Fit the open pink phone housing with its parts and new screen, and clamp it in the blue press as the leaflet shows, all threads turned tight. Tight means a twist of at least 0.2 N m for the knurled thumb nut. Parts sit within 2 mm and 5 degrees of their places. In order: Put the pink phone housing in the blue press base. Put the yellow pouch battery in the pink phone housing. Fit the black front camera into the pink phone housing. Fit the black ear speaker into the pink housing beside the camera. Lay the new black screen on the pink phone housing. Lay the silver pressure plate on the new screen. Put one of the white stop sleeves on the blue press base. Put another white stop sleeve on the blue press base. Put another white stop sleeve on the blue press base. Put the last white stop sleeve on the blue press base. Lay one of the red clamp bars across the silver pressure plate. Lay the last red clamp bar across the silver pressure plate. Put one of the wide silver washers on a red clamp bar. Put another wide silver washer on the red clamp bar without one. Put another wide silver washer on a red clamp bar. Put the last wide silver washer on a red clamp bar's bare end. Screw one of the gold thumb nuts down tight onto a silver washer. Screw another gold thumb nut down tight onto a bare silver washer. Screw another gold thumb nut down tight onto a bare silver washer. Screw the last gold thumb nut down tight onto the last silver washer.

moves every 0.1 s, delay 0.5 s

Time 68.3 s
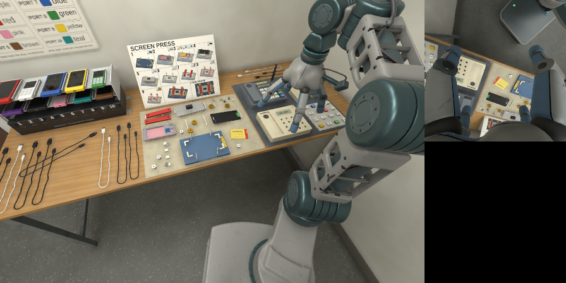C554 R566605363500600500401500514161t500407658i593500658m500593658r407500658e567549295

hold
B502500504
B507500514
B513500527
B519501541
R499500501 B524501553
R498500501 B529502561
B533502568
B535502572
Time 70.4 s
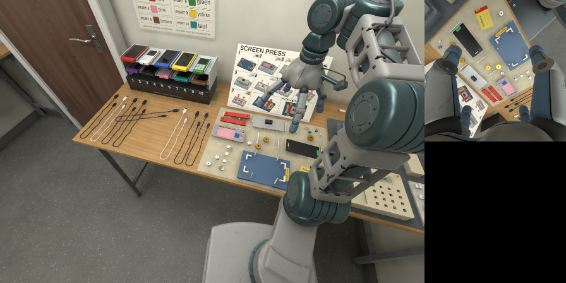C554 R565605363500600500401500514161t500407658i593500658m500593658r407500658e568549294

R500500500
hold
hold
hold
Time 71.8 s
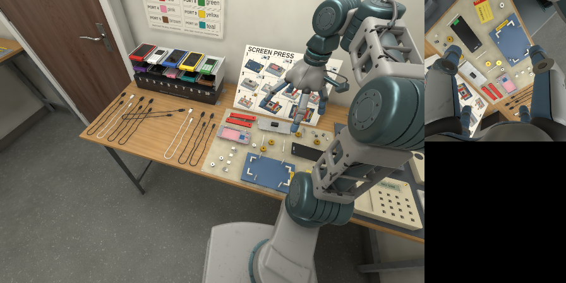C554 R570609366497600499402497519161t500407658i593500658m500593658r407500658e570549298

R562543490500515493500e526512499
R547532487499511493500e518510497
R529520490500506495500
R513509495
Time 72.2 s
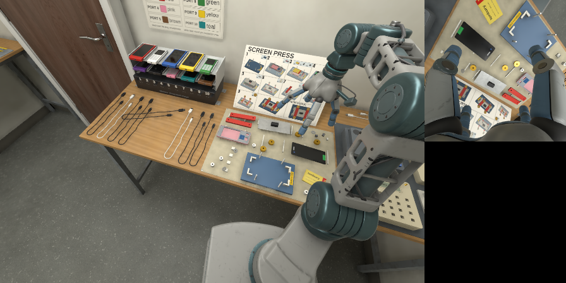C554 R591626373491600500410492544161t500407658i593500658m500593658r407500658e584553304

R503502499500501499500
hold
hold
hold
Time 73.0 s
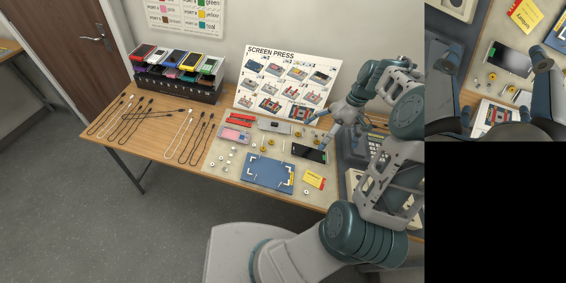C554 R620646369499600500423500564161t500407658i593500658m500593658r407500658e597559304

R505524509490500508500
R504532507493500506500
R502529504
R500520501
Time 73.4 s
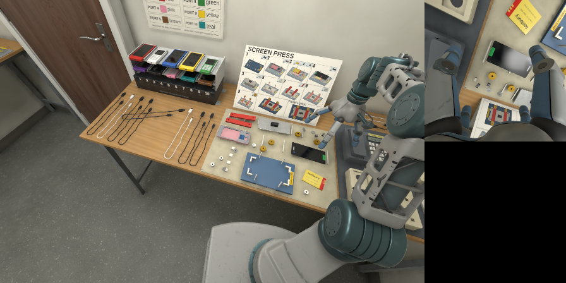C554 R621644370497600497423500564161t500407658i593500658m500593658r407500658e598560307

R500510499500500500500
hold
hold
hold
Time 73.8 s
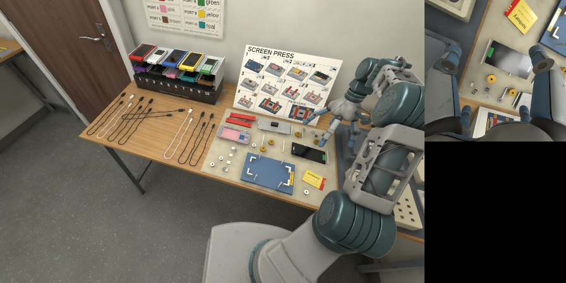C554 R622653373487598484423500564161t500407658i593500658m500593658r407500658e603570320

hold
R496502497
R493505494
R494509494
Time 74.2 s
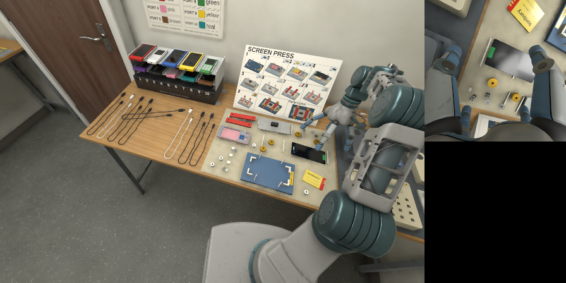C554 R622658373486597483423500564161t500407658i593500658m500593658r407500658e604572322

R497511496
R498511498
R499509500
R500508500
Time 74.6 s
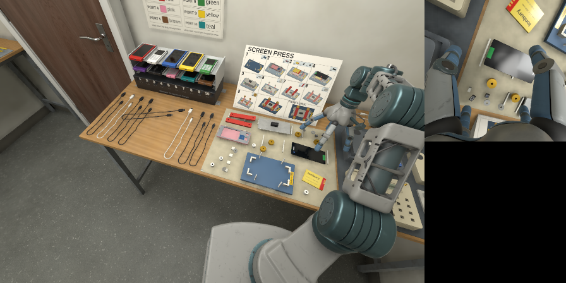C554 R621659373486598483423500564161t500407658i593500658m500593658r407500658e604571322

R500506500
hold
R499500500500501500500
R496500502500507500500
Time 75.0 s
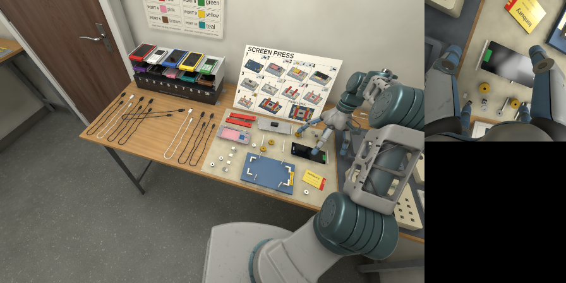C554 R620663371486598483423500564161t500407658i593500658m500593658r407500658e604571321

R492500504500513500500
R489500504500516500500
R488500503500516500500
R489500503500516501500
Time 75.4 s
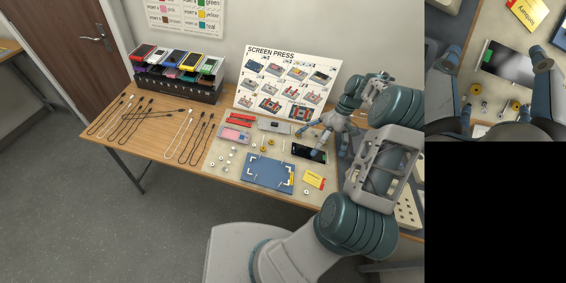C554 R620665371486598483423500564161t500407658i593500658m500593658r407500657e604572322

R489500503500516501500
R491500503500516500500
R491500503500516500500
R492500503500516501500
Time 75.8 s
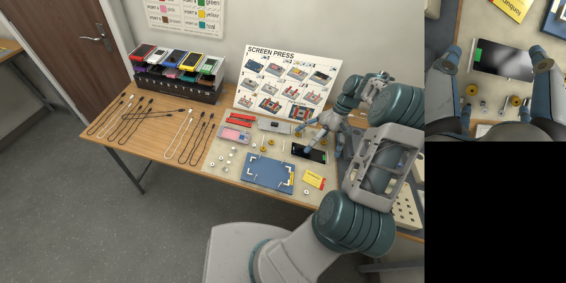C554 R616665373484598486436500577161t500407658i593500658m500593658r406500657e603571322

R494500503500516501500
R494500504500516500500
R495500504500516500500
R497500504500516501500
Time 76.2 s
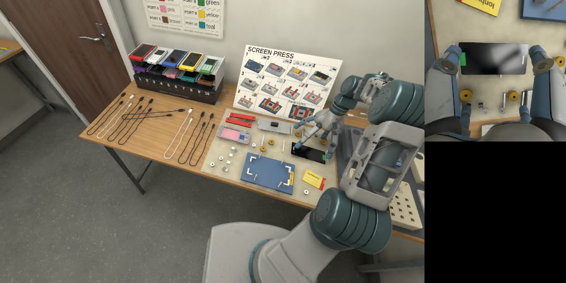C554 R612665374481598490456500590161t500407658i593500658m500593658r406500657e602569321

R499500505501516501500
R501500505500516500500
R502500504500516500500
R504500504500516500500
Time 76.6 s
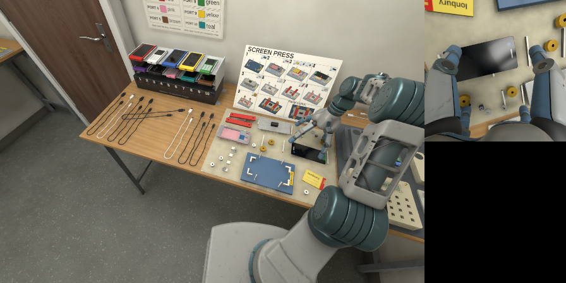C554 R609665376479598495478500598161t500407658i593500658m500593658r406500657e601567321

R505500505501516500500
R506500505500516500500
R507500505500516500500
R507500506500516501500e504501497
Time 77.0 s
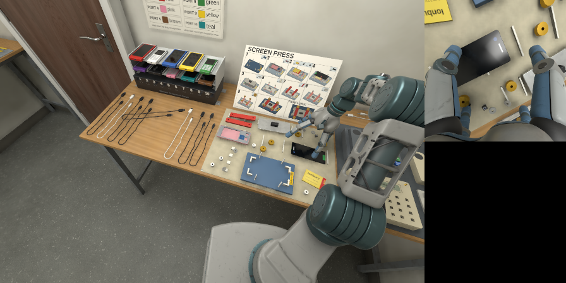C554 R609665378478598500501500600161t500407658i593500658m500593658r406500657e600566320

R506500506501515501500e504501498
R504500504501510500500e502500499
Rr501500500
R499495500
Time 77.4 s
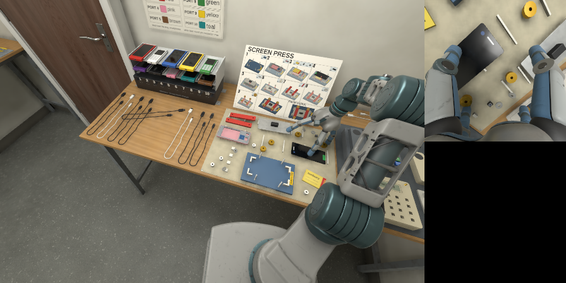C554 R611665380479598505525500597161t500407658i593500658m500593658r406500657e600566320

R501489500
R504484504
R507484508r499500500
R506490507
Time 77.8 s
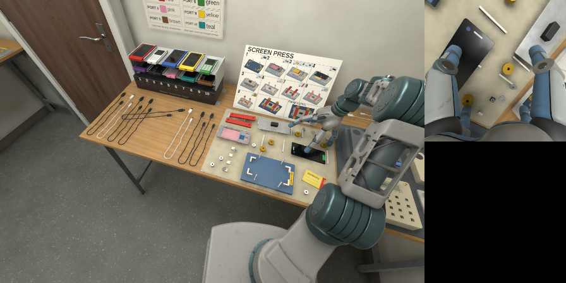C554 R613665382480597510542499591161t500407658i593500658m500593658r406500657e601566319

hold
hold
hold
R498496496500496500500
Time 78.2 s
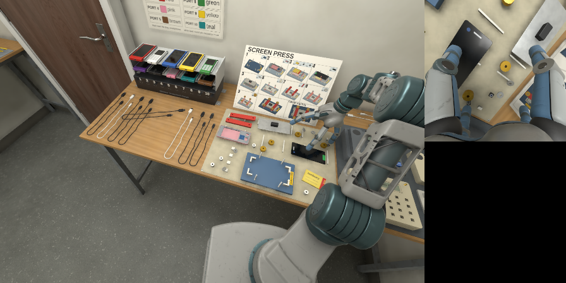C554 R614660383480597510542499591161t500407658i593500658m500593658r407500657e601565319

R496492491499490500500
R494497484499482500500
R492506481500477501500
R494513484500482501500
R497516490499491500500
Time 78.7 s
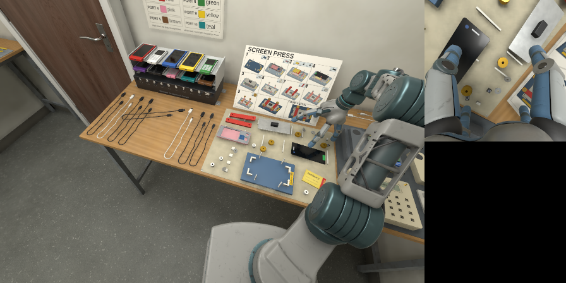C554 R615659385480597510541499591161t500407658i593500658m500593658r406500657e601566319

R498515496499497500500
R499511499
R500507500
R500505500
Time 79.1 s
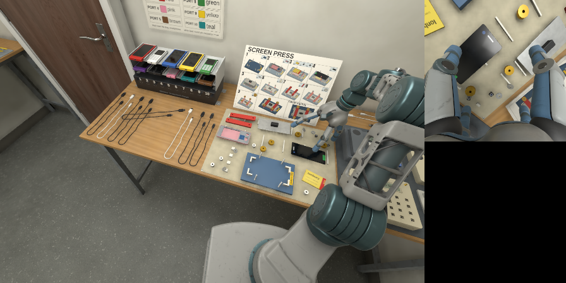C554 R613658379478597505520500598161t500407658i593500658m500593658r406500657e601564317

R500503500
hold
R502501500500499500500
R502501502500498500500
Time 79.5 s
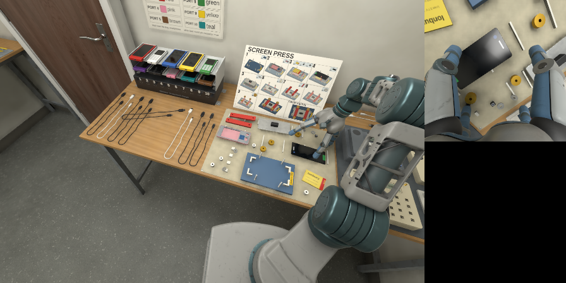C554 R612664376477597502511500599161t500407658i593500658m500593658r406500657e602565318

R501500505500497500500
R499500508500497501500r501500500
R496501508500497501500
R492501506500497500500
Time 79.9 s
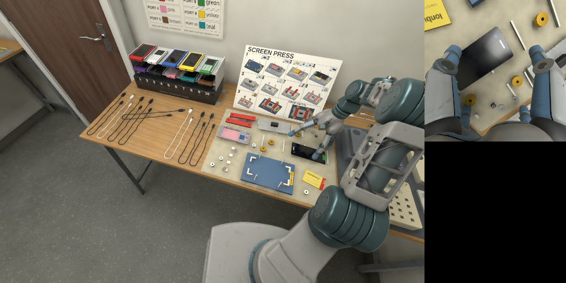C554 R612665376478597502511500599161t500407658i593500658m500593658r406500657e602566318

R485500505501496500500
R480500504500496500500
R478500500500497501500r501500501
R477500498500497501500
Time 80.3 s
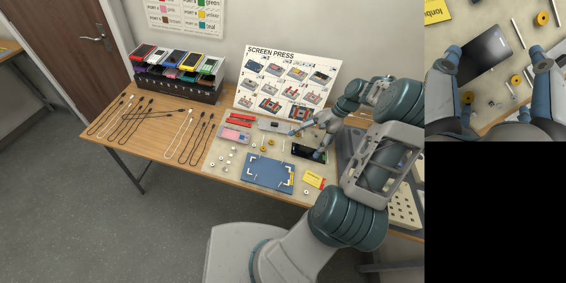C554 R612665378478597501508500600161t500407658i593500658m500593658r406500657e602567320

R477500495500497500500
R477500495500497500500r502500501
R480500495500496501500r502500501
R486500496500497501500
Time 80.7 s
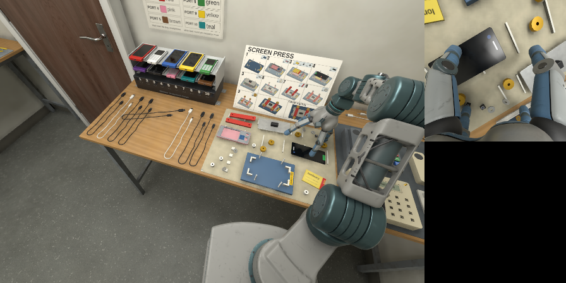C554 R607665380478598500503500600161t500407658i593500658m500593658r406500657e600567322

R493501497r502500501
R498500499
R500495500
R501489500
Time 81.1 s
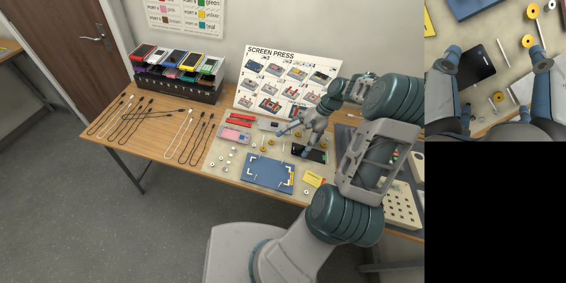C554 R597665378478598500499500600161t500407658i593500658m500593658r406500657e595564321

R506485499
R511484499r499500499
R510490499
hold
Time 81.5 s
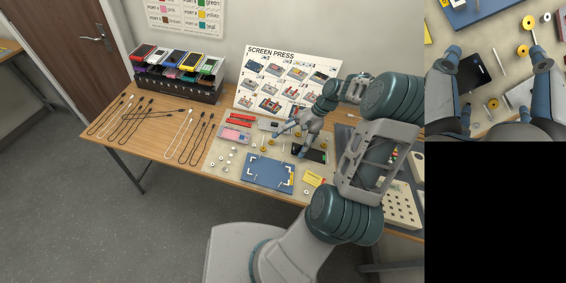C554 R593665377478598499496500600161t500407658i593500658m500593658r406500658e593563320

hold
R500500500500499500500
hold
hold
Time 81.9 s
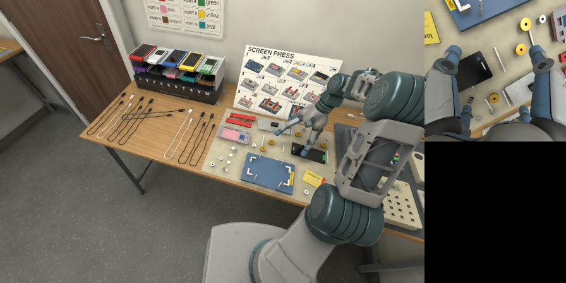C554 R596660377477597499496500600161t500407658i593500658m500593658r408500658e593562318

Ri502500499r498500499
Ri510500495r490500496
Ri519500490r485500492
Ri518500490r480500488
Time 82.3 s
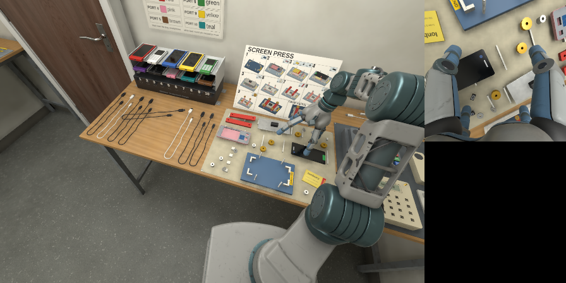C554 R597659377477597499495500600161t500407658i593500658m500593658r407500657e594562318

Ri519500487r481500487
Ri515500488r486500490
Ri511500492r491500493
Rr494500495
Ri503500498
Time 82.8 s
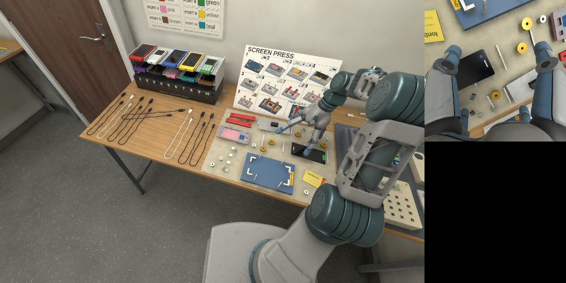C554 R597659377477597499495500600161t500407658i605500652m500593658r396500652e594562318

R497497500t500512500m500488500r497500498
R492493501500501500500
R482490502500502499500t500511500m500489500
R471490504500504497500t500510499m500490499
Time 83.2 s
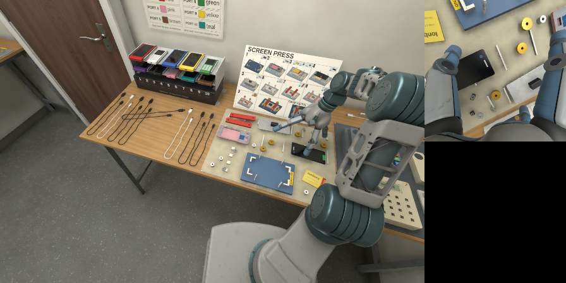C554 R597659377477597499495500600161t500407658i623500639m500593658r380500641e594562318

R458492506500506496500t500511500m500489500e476492496
R448494508500509495500t500511500m500489500
R443496508499510494500t500512500m500489500
R439498508499510494500t500511500m500489500
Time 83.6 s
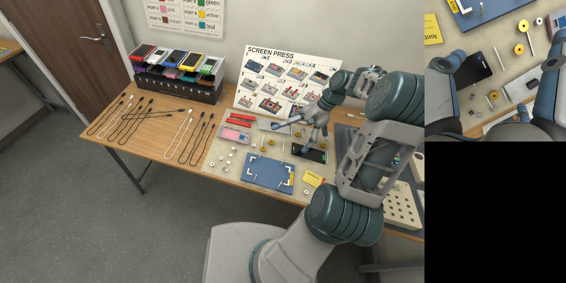C554 R594657377477597499496500600147t500418658i624500638m500583658r376500638e593561317

R439501508499510494500t500511500m500489500
R440503508499510494500t500512500m500489500
R441506508499510494500t500511500m500489500
R443509508499510494500t500505500m500490500
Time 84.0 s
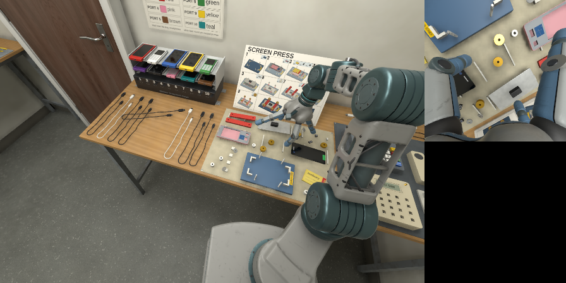C554 R576654380484599501507500600122t500430658i624500638m500571658r376500638e583557316

R449511507499508495500t500503500m500495500
R458513506499506496500t500502500
R471515504500504498500t500506499i499500501m500494499r501500501
R484515502t500501500i499500500m500499500r500500499
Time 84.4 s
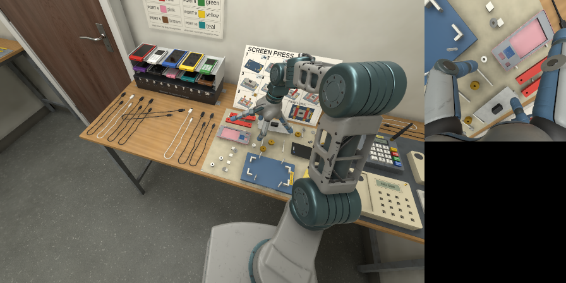C554 R552655383493600501522501598095t500445658i624500638m500559658r376500638e568556319

R493511501t500499500i499500500m500499500r500500499
Ri500500499r499500499
hold
R500500500500500500500i500500501
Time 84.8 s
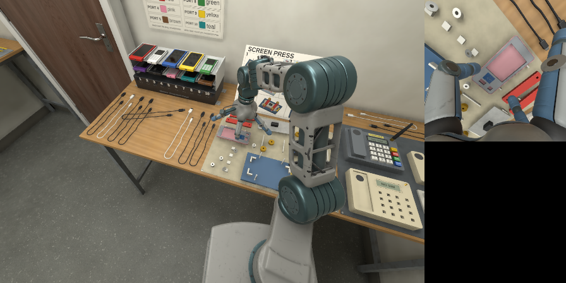C554 R532660386500600499533501595084t500450658i624500638m500552658r376500638e553558326

Ri501500500
R500501500i500500501
R501505500i501500500
R501510500
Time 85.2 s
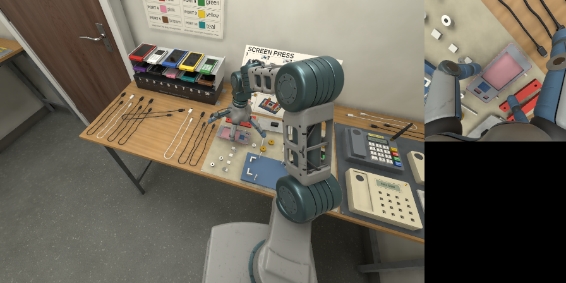C554 R529663387500600500533500594081t500450658i623500638m500550658r376500637e550560329

R501513501
R501512501
R500510500
R500508499
